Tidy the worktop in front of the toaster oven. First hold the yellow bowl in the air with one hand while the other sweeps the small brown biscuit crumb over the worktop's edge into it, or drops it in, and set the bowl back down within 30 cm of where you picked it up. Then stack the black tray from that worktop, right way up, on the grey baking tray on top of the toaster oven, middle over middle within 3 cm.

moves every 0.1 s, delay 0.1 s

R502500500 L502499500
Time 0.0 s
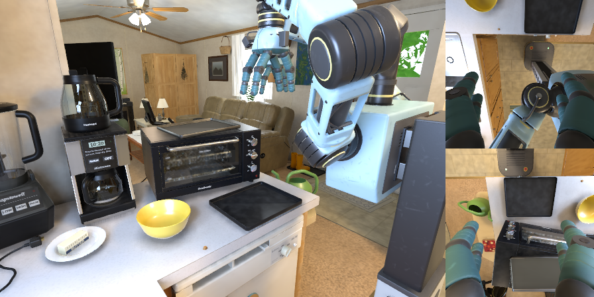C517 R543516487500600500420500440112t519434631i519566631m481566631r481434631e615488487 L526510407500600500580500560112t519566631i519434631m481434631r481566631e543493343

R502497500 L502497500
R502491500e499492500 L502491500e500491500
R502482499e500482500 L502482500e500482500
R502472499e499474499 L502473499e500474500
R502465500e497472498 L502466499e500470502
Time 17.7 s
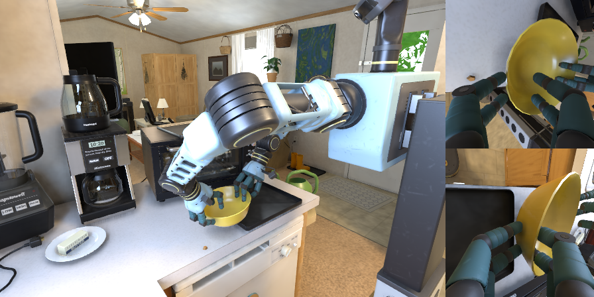C517 R515607449456582464436443448000t519498628i519511630m481510629r481497626e594518501 L488601420537577551550437559036t518526631i519474631m481474631r481526631e507513343

L495471490
L497480493
hold
hold
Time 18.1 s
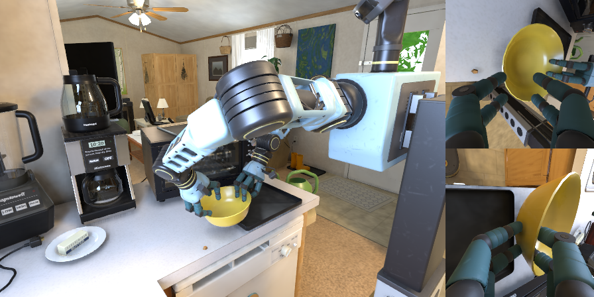C517 R515607449456582464436443448000t519498628i519511630m481510629r481497626e594518501 L486593417537577551550437559036t518526631i519474631m481474631r481526631e510510341

hold
L502499500
hold
hold
Ri500462469m500464472
hold
R502498500
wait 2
R510500489499500503500e499495498 Lt500496501i500505500m500506500r500495500
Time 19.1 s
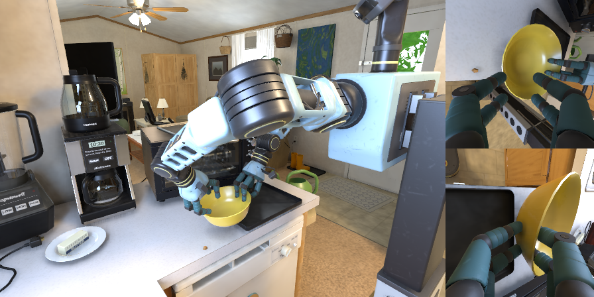C517 R515607449456582464436443448000t519498628i519511630m481510629r481497626e594518501 L486592417537577551550437559036t518526631i519474631m481474631r481526631e510510340

R518502477498500505500e496492494
R527505465496500507500e501506503 Lt500496500i500505500r500495500
R530505458495499508500t499522486i500461468r500525483e510530513 Lt500494500i500505500m500506500r500495500
R532506455494500509500e519554520 L502499499499498501500t500494500i500505500m500506500r500495500e501502499
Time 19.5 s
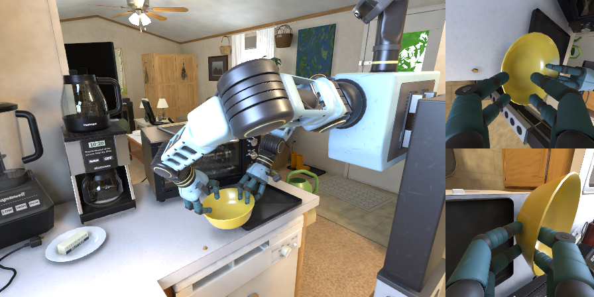C517 R519609442452580463439440449000t519498628i519511630m481510629r481497626e594519502 L486592417537577551550437559027t518522631i519479631m481479631r481521631e510510340

R534510453494500510500 L501500499497494502500t500495500i500505500m500506500r500495500
R535517451495501510500 L500502498494488504500t500494500i500505500m500506500r500495500
R535529451496501509500 L500503497491483505500t500494500i500505500m500506500r500495500
R534540453 L499504496489481505500t500495500i500505500m500506500r500495500
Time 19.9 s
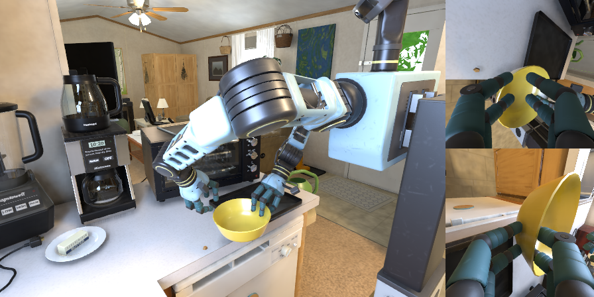C517 R528612429447574459443433452000t518498628i519511630m481510629r481497626e600535505 L485593417533579551548439563016t518515631i519484631m481485631r481516631e511509339

R531549458 L499504495489480505500t500494500i500505500m500506500r500495500
R528556464 L499504496489479506500t500494500i500505500m500506500r500495500
R521559475e517548470 L499504496489479506500t500494500i500505500m500506500r500495500
R515560485e516539471 L499503497489479506500i500505500m500504500r500495500
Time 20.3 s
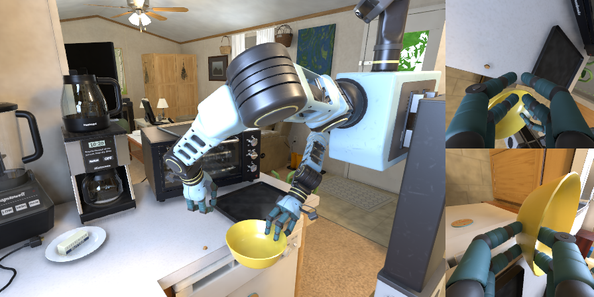C517 R538628414443571458446429454000t518498628i519511630m481510629r481497626e607561496 L484595415516588546534452581001t518507631i519490631m481493631r481510631e514503339

R508557494e514532473 L499503497489479506500i500505500r500495500
R504552500500499501500e511525475 L499503497489479506500t500494497i500507497m500508496r500493497
R498539506 L499504497489479506500t500493497i500509496m500510495r500492496
R494525511t500521487i500461467m500464471r500524484 L499504497489479506500t500496498i500505497m500506497r500495497
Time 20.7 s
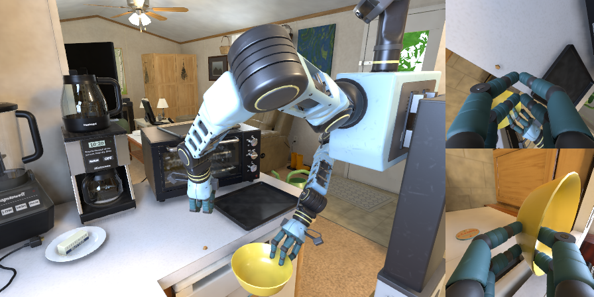C517 R540646412443570458446429454000t518497628i519511630m481510629r481497626e611569488 L483596414501593536517464592000t518505631i519493631m481495632r481507631e513498341

R491511515 L499505498489478506500i500505498m500506498
R491503515 L499505498489478506500r500495498
R493499512 L498504498489478507500
L498504497489478507500m500505497r500495498
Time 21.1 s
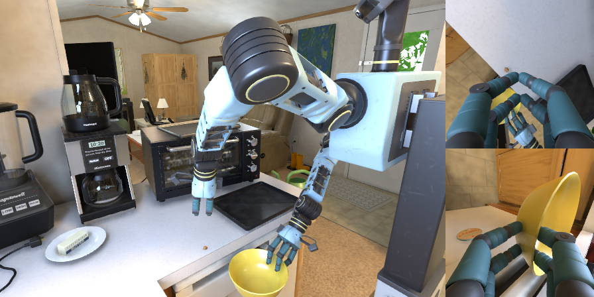C517 R538651416443571458447429454000t519497628i519511630m481510629r481497626e610569488 L482598413488597523497477597000t518505631i519492631m481495632r481508631e510498344

L497504497489478507500
L498504497489478506500i500505498r500495498
L498505497489478506500
L497505497488478507500t500497499
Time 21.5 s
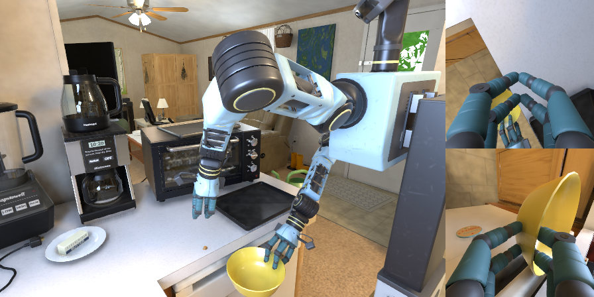C517 R537651417443571458447429453000t519497628i519511630m481510629r481497626e610568488 L480600411478597507475488596000t518505631i519492631m481495631r481508631e506503347

L497509497488479507500r500496498
L496515496489480506500t500498499i500504498
L493529494491483505500
L491542493493487504500t500498498
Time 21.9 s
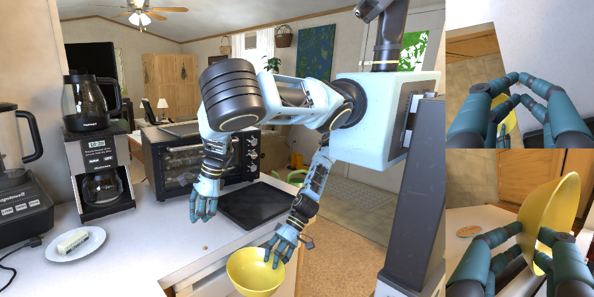C517 R537651417443571458447429453000t519497628i519511630m481510629r481497626e610568488 L479603410473596491457496590000t518505631i519492631m481495631r481508631e501511350

L491550492i500504498m500504498
L492549493
Ri500461466r500524485 L495541494
L497531496
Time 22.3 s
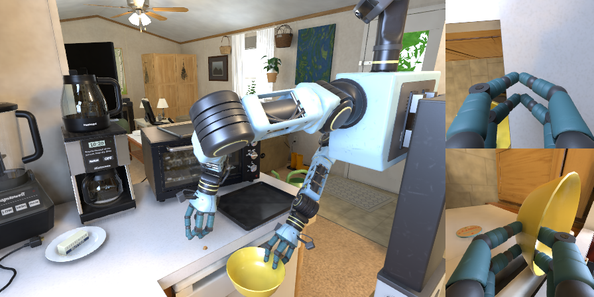C517 R537651417443571458447429453000t519497628i519511630m481510629r481497626e610568488 L475617408471594482447500585000t518505630i519492631m481495631r481508631e498522354

L500523498
L501518499
hold
L502506500
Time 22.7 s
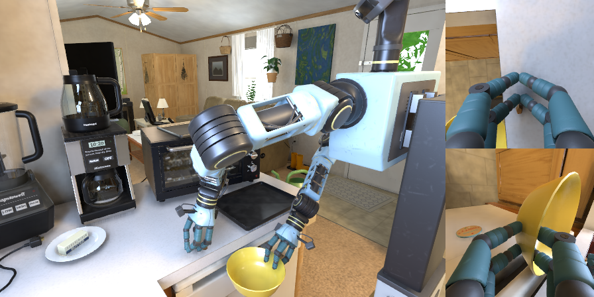C517 R537651417443571458447429453000t519497628i519511630m481510629r481496626e610568488 L474626407471594482447500585000t518505630i519492631m481495631r481507631e497528356

Lr500497498
Li500503498
R500499500 Lm500503499
Lm500503499
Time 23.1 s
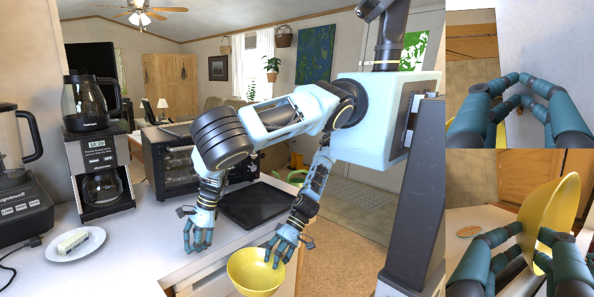C517 R537651417443571458447429453000t519497628i519511630m481510629r481496626e610568488 L474626407471594482447500585000t518505630i519492630m481496630r481508630e497528356

hold
hold
R500499501 Lr500497499
Rt500520488i500461465m500464470
Lt500498499
R500499500 Lm500502499
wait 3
L508502505
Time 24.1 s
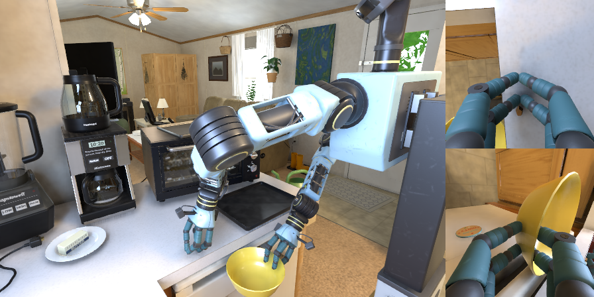C517 R536651417443571458447429453000t519497628i519511630m481510629r481496626e609568488 L474626407471594482447500585000t518505630i519492630m481495629r481508629e497528356

L516501509500500499500r500498500
L524501515501500497500
L530502518503500495500
L534502520504500493500
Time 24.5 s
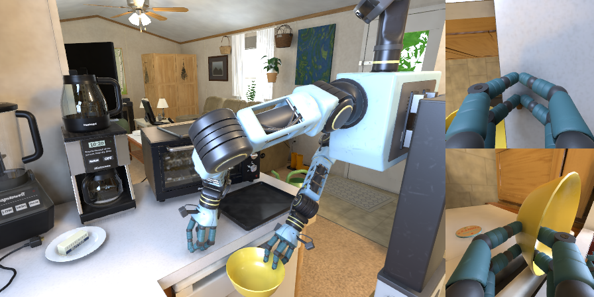C517 R536651417443571458447429453000t519497628i519511630m481510629r481496626e609568488 L479626410472595483447500585000t518505630i519492630m481496629r481507629e497530357

L536502521505501492500m500501500r500501500
L533502519504504493500m500499500
L528502517503508494500m500499500r500502500
L521501513502514496500m500498500r500502500
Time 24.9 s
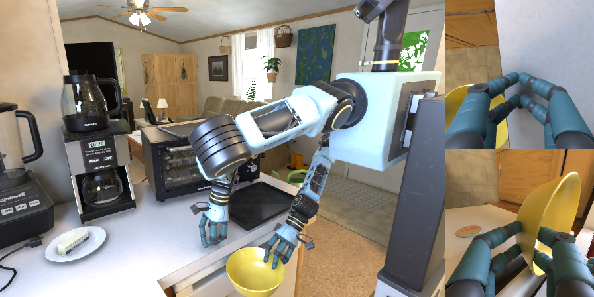C517 R536651417443571458447429453000t519497628i519511630m481510629r481496626e609568488 L487627415479597487448500585000t518505630i519492630m481497629r481506629e497532358

L515501510501519498500m500498500r500503500
Ri500460464r500523485 L511500507501523499500m500497501
L509500506500525500500
L509500505500525500500r500502501
